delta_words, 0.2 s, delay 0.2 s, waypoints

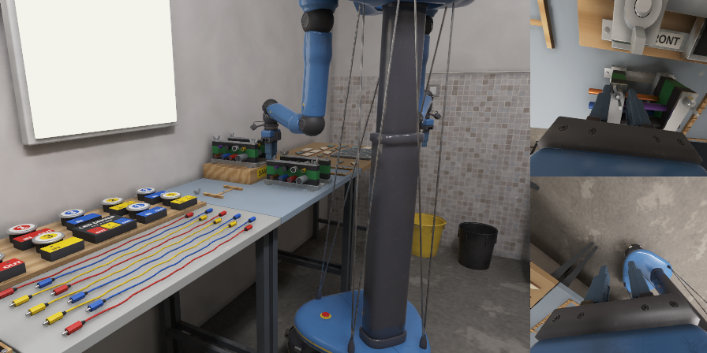R 759 295 1880, 0 100 0, 49 0 -87, 34. L 25 328 1759, 0 100 0, 56 0 83, 30. Base. Camera 456, 0 23 97, 100 1 0

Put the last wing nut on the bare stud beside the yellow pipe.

R right 0 tipaway 0 L up 20 tipaway 0 B500500500
